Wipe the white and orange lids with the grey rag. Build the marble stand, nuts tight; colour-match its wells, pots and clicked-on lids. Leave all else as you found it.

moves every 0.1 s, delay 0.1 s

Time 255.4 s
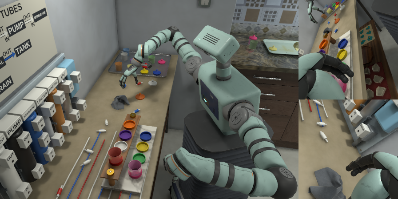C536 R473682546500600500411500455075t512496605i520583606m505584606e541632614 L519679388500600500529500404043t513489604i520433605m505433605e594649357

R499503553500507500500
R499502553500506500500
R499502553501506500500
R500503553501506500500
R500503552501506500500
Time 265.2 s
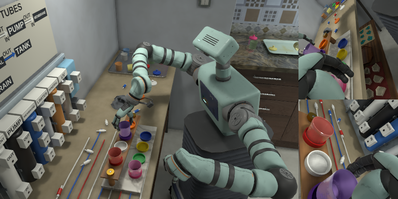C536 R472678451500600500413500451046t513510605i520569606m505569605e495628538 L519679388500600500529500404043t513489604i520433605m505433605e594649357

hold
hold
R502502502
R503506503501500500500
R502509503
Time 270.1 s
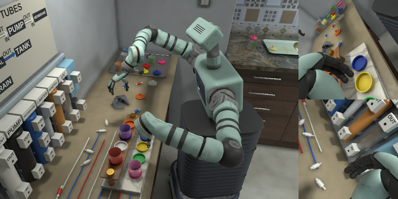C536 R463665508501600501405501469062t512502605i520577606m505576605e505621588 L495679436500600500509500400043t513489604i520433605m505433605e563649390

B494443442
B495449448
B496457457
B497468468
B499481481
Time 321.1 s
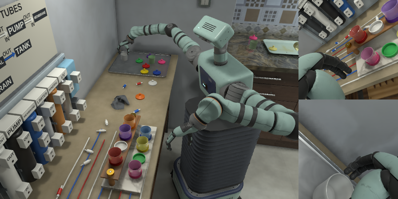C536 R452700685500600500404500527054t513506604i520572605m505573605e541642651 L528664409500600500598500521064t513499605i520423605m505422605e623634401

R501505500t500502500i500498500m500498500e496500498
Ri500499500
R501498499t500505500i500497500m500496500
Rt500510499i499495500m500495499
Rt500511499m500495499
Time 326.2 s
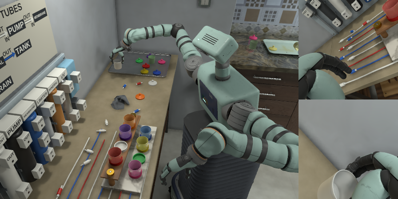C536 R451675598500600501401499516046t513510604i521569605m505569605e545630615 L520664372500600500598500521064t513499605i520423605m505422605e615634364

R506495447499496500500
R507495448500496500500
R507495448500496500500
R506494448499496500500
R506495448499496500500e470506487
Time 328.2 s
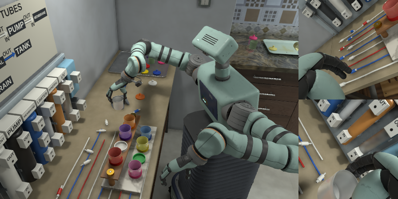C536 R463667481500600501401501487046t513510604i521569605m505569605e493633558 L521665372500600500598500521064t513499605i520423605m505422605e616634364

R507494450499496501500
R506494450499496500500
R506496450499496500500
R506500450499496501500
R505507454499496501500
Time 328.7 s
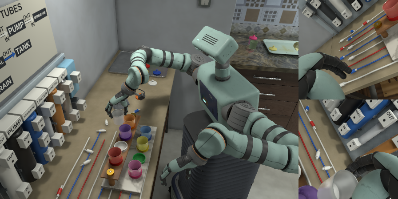C536 R466665452501600501402501480046t513510604i521569605m505569605e494631531 L521665372500600500598500521064t513499605i520423605m505422605e616634364

R504521463498497500500
R503529475498498500500
R501526489
R500517498
R501508501
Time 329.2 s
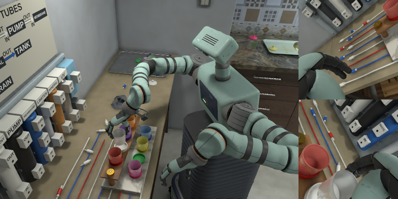C536 R468676434500600500403501476046t513510604i521569605m505569605e497639515 L520665372500600500598500521064t513499605i520423605m505422605e616634364

hold
R501498502
hold
hold
hold
R500498503
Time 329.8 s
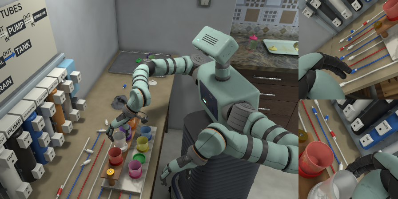C536 R468678434500600500403500476046t513510604i521569605m505569605e497640515 L521665372500600500598500521064t513499605i520423605m505422605e616634364

R501498504
hold
hold
hold
R502503501
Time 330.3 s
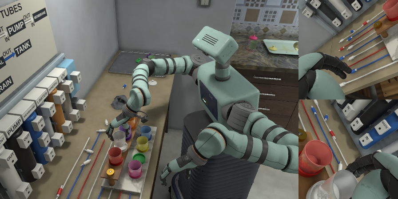C536 R468678434500600500403500476046t513510604i521569605m505569605e497640516 L521665372500600500598500521064t513499605i520423605m505422605e616634364

R503507501
R503509501
R502510501
R501508502
R501504502t502509500i499495500
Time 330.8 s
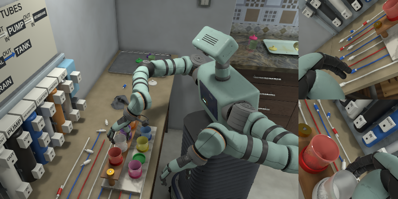C536 R469682434500600500403500476046t513510604i521569605m505569605e496642516 L521665372500600500598500521064t513499605i520423605m505422605e616634364

R501501501
hold
Rt501511499
Rt501512499
Rt500509499i499496500m500496500
Rt500503500i500499500m500499500
Rt500499500i500501500m500501500
Rt500498500i500501500m500501500
Rt500498500i500502500m500502500
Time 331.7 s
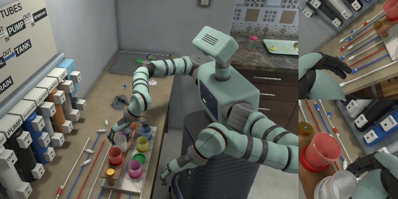C536 R469684434500600500403500476048t513509605i520570605m505570605e496643516 L521665372500600500598500521064t513499605i520423605m505422605e616634364

Rt500497500i500503500m500503500
R501498502500500501500t500494500i500506500m500506500
hold
hold
hold
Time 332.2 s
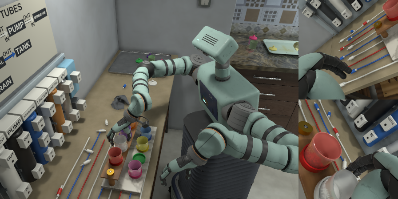C536 R469684434500600500403500476059t513504605i520575605m505575605e496643516 L521665372500600500598500521064t513499605i520423605m505422605e616634364

Rt499499500
Rm501500500
R501496501
R501488502
R501478502
R501467501
R501462501
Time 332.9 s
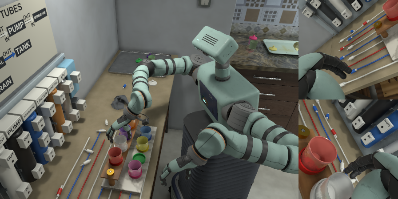C536 R469679434500600500403500475062t513502605i520576605m506576605e497641516 L520665372500600500598500521064t513499605i520423605m505422605e616634364

R502466501
R501474502
R501485502
hold
R501499501
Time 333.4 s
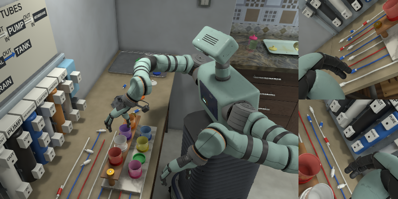C536 R469665434500600500403500476062t513502605i520576605m506576605e499633515 L521665372500600500598500521064t513499605i520423605m505422605e616634364

hold
hold
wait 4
B501501496
B504505485
R501499501 B509510470
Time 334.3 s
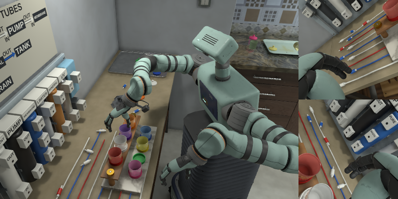C536 R468665435500600500403499476062t513502605i520576605m506576605e499633515 L520664372500600500598500520064t513499605i520423605m505422605e615634364

B513515456
B516519444
B519521436
B520522432
R501498503500500500500 B520522432
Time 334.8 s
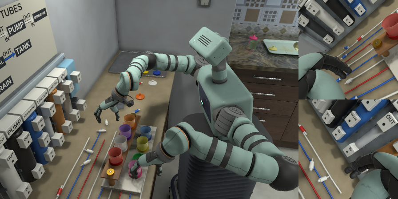C536 R454665449500600500400500494062t513502605i520576605m506576605e498633523 L493665378500600500600500502064t513499605i520423605m505422605e585634354

B519521436
B517519443
B513515454
R503497501 B509510468
B505505484
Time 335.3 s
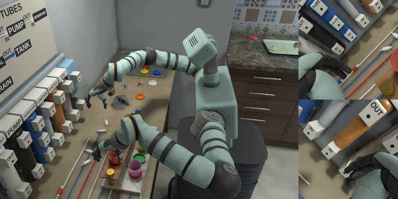C536 R439665472500600500401500517062t512502605i520576605m506576605e500633534 L462665394500600500598500479064t513499605i520423605m505422605e546634349

hold
hold
hold
hold
hold
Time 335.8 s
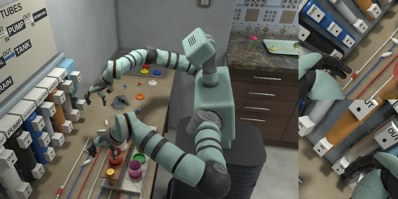C536 R439664475500600500402500519062t512502605i520576605m506576605e500633535 L459664397500600500597500477064t513499605i520423605m505422605e541634349

hold
hold
hold
R505500511t500496500i500504500m500504500
R509502522500501500500t500494500i500507500m500507500
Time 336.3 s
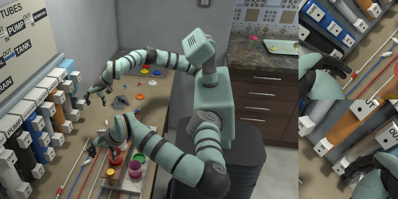C536 R438665475500600500402500519062t512502605i520576605m506576605e500633535 L458665397500600500597500477064t513499605i520423605m505422605e541634349

R513503535
R516503545500502500500
R518504550
R519505551500502499500
R519505551500502499500
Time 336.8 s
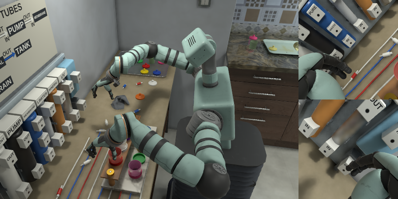C536 R445667495499600500402499521075t512496605i520583605m506583605e503633556 L459665397500600500597500477064t513499605i520423605m505422605e541634349

R519505551500502499500
R519505551500502499500
R518505552501502500500
R518506552501502500500
R519506552500503499500
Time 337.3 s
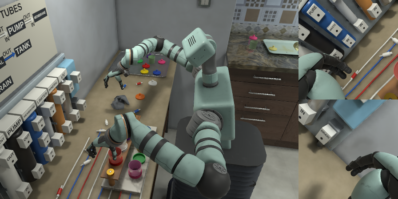C536 R455671523499600500403499525075t512496605i520583605m506583605e516636582 L459665397500600500597500477064t513499605i520423605m505422605e541634349

R519505552
R518505551500502499500
R518505551
R518506551501502500500
R518506551501503500500
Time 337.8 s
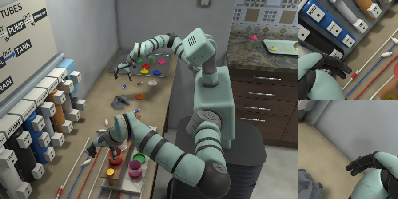C536 R465675551500600500404500528075t512496605i520583605m506583605e537639601 L459665397500600500597500477064t513499605i520423605m505422605e541634349

R519505550
R519505550500502499500
R518505550500502500500
R518506551500502500500
R518505551500502500500
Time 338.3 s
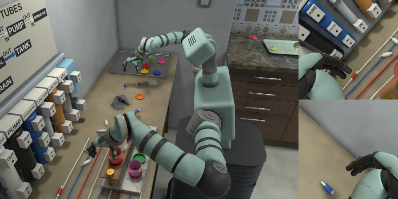C536 R474679579500600500405500532075t512496605i520583605m506583605e562638609 L459664397500600500597500477064t513499605i520423605m505422605e541634349

R518505550500502500500
R518505550500502500500
R518505550501502500500
R518506550501502500500
R519506550500502500500
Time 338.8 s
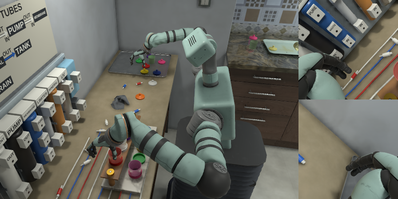C536 R483682605499600499406500535075t512496605i520583605m506583605e580633608 L459664397500600500597500477064t513499605i520423605m505422605e541634349

R519505550500502500500
R518505550501502500500
R518506549501502500500
R518506549501502499500
R518505550501502499500
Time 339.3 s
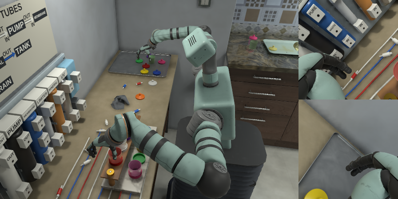C536 R493687635499600499408500539075t512496605i520583605m506583605e585630606 L459664397500600500597500477064t513499605i520423605m505422605e541634349

R518505550500502500500
R519506549500502500500
R518509547501502500500
R516512543501502500500
R511514530
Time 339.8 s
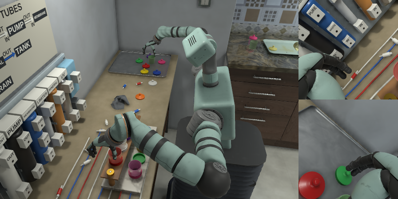C536 R503691663500600499409500542075t512496605i520583605m506583605e580635609 L459664397500600500597500477064t513499605i520423605m505422605e541634349

R506513516501501500500
R503507506
R502501500
hold
hold
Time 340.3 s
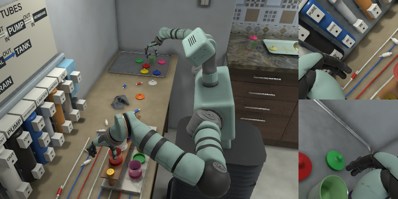C536 R506697673500600499410500544075t512496605i520583605m506583605e575640610 L459664397500600500597500477064t513499605i520423605m505422605e541634349

hold
hold
R500498498
R499498498
hold
hold
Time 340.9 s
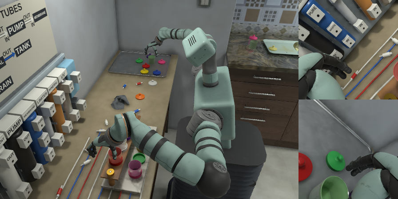C536 R506697672500600500410500544075t512496605i520583605m506583605e575640610 L459664397500600500597500477064t513499605i520423605m505422605e541634349

hold
R502503498t500505500i500495500m500494500
R502507498t500510500i500489500m500489500
R502509499t500511500i500489500m500488500
R501510499t500510500i500490500m500490500
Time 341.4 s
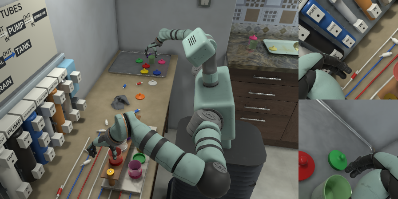C536 R506698672500600500410500544065t513500605i520578606m506578605e575641610 L459664397500600500597500477064t513499605i520423605m505422605e541634349

R501508499t500503500i500496500m500495500
R501504499t500503500i500496500m500497500
R501501499t500501500i500499500m500499500
R501500499t500505500i500498500m500497500
Rt501509499i500496499m500495499
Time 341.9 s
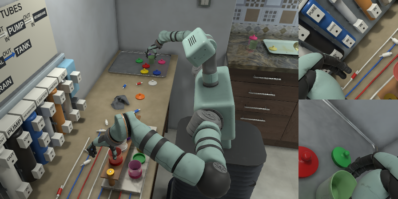C536 R506703672500600500410500544049t512508605i520569606m506569605e575642610 L459664397500600500597500477064t513499605i520423605m505422605e541634349

Rt501510499
Rt501511499i499494500m500494499
Ri499493500m500493499
Rt500511499
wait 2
R501489498
R501480495500499500500
R499478482500494500500
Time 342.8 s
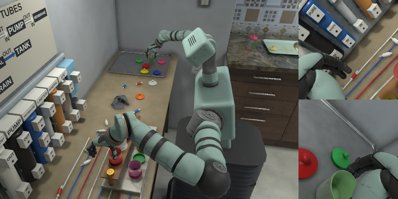C536 R506700671500600500410500544046t512509605i520568605m506568605e575641610 L459664397500600500597500477064t513499605i520423605m505422605e541634349

R498479467500490500500
R498482456500487500500
R498486449500484500500
R497489446500483500500
R496490446499483500500e516491494
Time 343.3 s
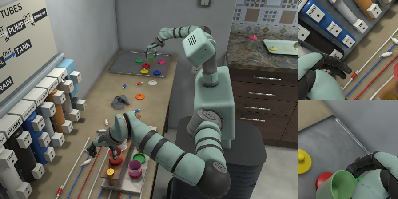C536 R505691650500600501402500522046t512509605i520568605m506568605e585631607 L459664397500600500597500477064t513499605i520423605m505422605e541634349

R496491446499483500500e514494495
R496490445499483500500
R497490445499483500500
R497490445499483500500
R497491445499483500500
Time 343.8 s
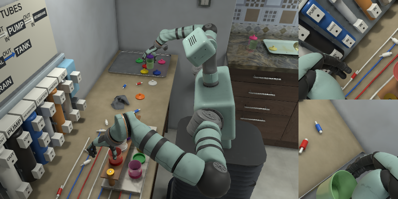C536 R502687621500600501400500491046t512509605i520568605m506568605e592626603 L459664397500600500597500477064t513499605i520423605m505422605e541634349

R497491446499483500500
R496490446499482500500
R496490445499482500500
R497491445499483500500
R497491445499483500500
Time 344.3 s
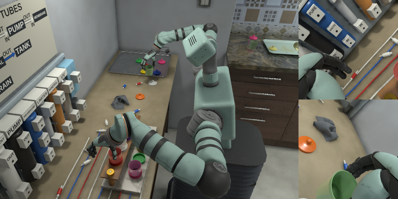C536 R500683594500600501407500462046t512509605i520568605m506568605e593626603 L459664397500600500597500477064t513499605i520423605m505422605e541634349

R496490446499483500500
R496490446499483500500
R497491445498483500500
R497491445498483500500
R496490446499483500500
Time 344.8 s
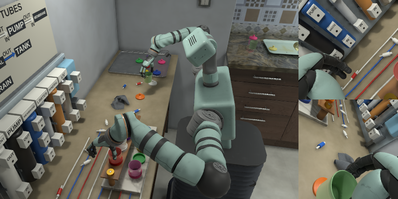C536 R498678561500600500426500433046t512509605i520568605m506568605e583630607 L459664397500600500597500477064t513499605i520423605m505422605e541634349

R496490446499483500500
R497491446499483500500e449515500
R497491446499483501500
R497490446499483501500
R497490446499484500500
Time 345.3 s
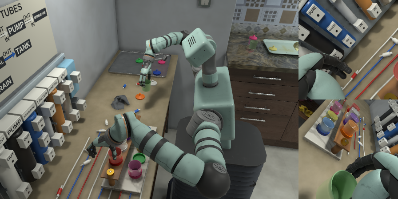C536 R496674534500600500449500414046t512509605i520568605m506568605e556638608 L459665397500600500597500477064t513499605i520423605m505422605e541634349

R498491447500484500500
R497491447499483500500
R497491447499483500500
R497491447499484501500
R497490447499484501500
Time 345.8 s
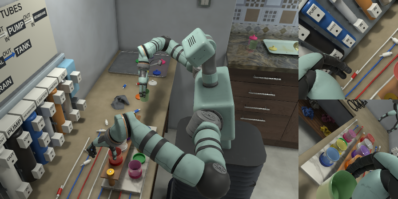C536 R493669501501600501482501402046t512509605i520568605m506568605e525641592 L459665397500600500597500477064t513499605i520423605m505422605e541634349

R497490448499483501500
R497491448499483501500
R497491448499484500500
R497490448499484500500
R497491448499484501500
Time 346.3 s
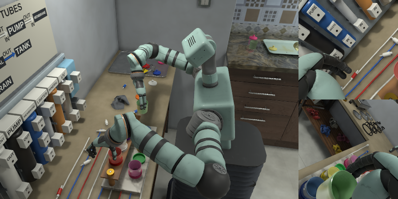C536 R491665472501600501514501401046t512509605i520568605m506568605e505639565 L459665396500600500597500477064t513499605i520423605m505422605e541634349

R497494448498484501500
R496498449498484500500
R496507450499484500500
R496517453499485501500
R497529461498488501500
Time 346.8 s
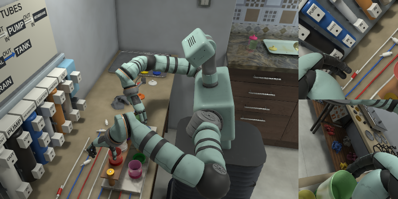C536 R490666442501600501544501410046t512509605i520568605m506568605e499640531 L459665396500600500597500477064t513499605i520423605m505422605e541634349

R498539470498491501500e504523464
R498545482499494501500e504525477
R498545491499497501500t501510499i500495499m499495499
R499536496499499501500
R500524499e500513498
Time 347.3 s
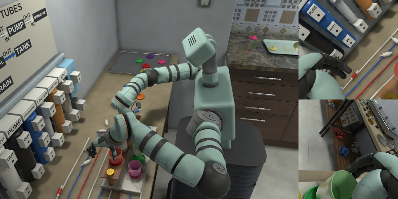C536 R489689429501600500556500417046t512509604i520568605m505568605e501653514 L459665397500600500597500477064t513499605i520423605m505422605e541634349

R501511501e500504500
Re500501499
R501498501
Rt501509499
R501499501i499496500
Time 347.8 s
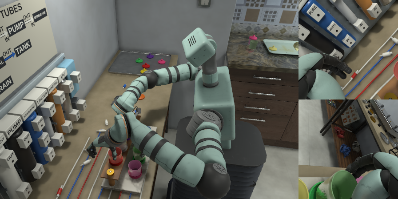C536 R488693429500600500556500417046t513509604i520568605m505568605e501656514 L459665396500600500597500477064t513499605i520423605m505422605e541634349

R501502502499500501500t501509500m500496500
R501506503499500502500
R501509503
R501510502
R501508501t500511499i500494500m501495499
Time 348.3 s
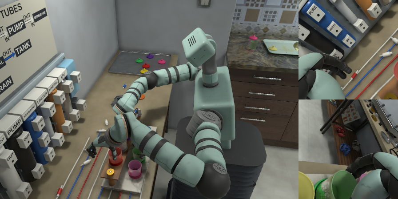C536 R488697430498600499556500417047t513509605i520568605m505568606e500658515 L459665397500600500597500477064t513499605i520423605m505422605e541634349

R501505500m501494499
Rt500512499
R502499501t500511499
Rt500512499
hold
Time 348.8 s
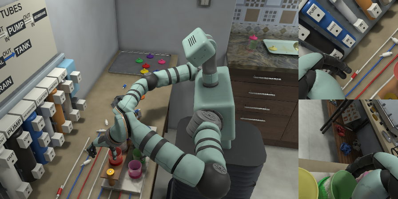C536 R488699430498600499556500417046t512509605i520568605m506567605e501660515 L459665397500600500597500477064t513499605i520423605m505422605e541634349

Rt501509499i500496499m500496499
Rt500503500i500499500m500499500
Rt500499500i500501500m500501500
Rt500499500i500501500m500501500
Rt500498500i500502500m500502500
Rt500498500i500503500m500503500
Rt500494500i500507500m500507500
Rt500495500m500507500
Rt501497500
hold
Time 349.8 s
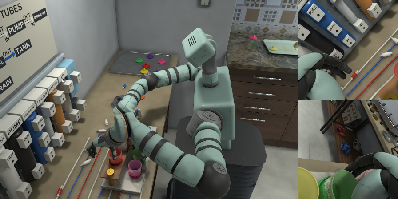C536 R488699430498600499556500417057t512503605i520574605m506573605e501660515 L459665396500600500597500477064t513499605i520423605m505422605e541634349

hold
hold
R501497501
R501489501
R501479501
R502470503
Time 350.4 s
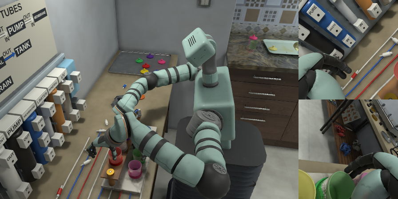C536 R488696430498600499556500417062t513502605i520576605m506577605e500659515 L459665396500600500597500477064t513499605i520423605m505422605e541634349

R502465506500501500500
R502464512500503500500
R501465519500505500500e496478519
R501471529500508500500e496481534
R502478538500511499500
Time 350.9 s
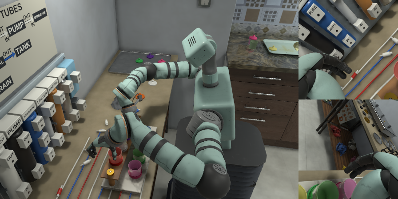C536 R488678436498600499550501414062t513502605i520576605m506577605e499648521 L459665396500600500597500477064t513499605i520423605m505422605e541634349

R502486545500513499500
R502494549500514499500
R502500552500515499500
R502503553500515499500
R503505553500515499500
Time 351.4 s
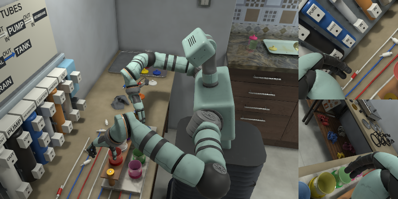C536 R488674462498600499526500403062t513502605i520576605m506577605e499644550 L459665397500600500597500477064t513499605i520423605m505422605e541634349

R504505553500516499500
R504505553501516499500
R504505553501515499500e530498549
R505505553500515500500
R505505553500516500500
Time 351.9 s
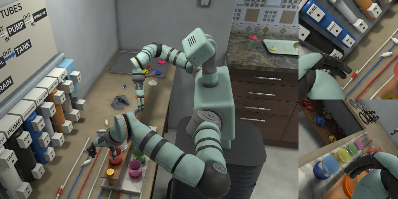C536 R490677491498600499496499400062t513502605i520576605m506577605e512644579 L459665397500600500597500477064t513499605i520423605m505422605e541634349

R506505553501516499500
R507505553501516499500
R507505553500516499500
R507504553500516499500
R508505552501516499500
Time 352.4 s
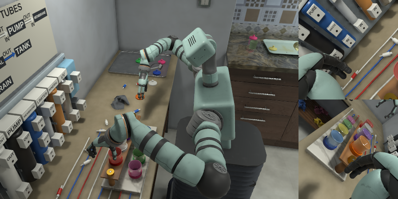C536 R493680519499600499466498406062t513502605i520576605m506577605e537644601 L459665397500600500597500477064t513499605i520423605m505422605e541634349

R508505552501516500500
R508505552501516500500
R509504552500516499500
R509504551500516499500
R509504551501516500500
